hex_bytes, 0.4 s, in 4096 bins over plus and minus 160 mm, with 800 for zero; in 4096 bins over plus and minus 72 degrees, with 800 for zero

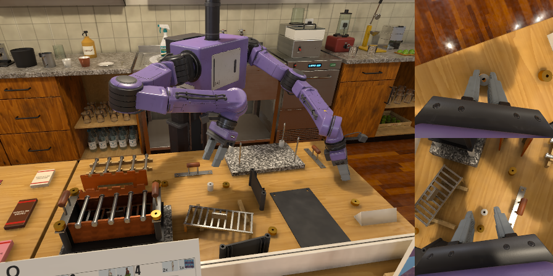R 13 513 754, -36 90 -26, -60 -1 80, 42. L 516 616 804, 41 90 -17, -38 0 -92, 20. Base. Camera 636, 0 49 87, 100 0 0

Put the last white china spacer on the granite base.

7A17E59368097FE7F28E5800800800800800800FFF800800800
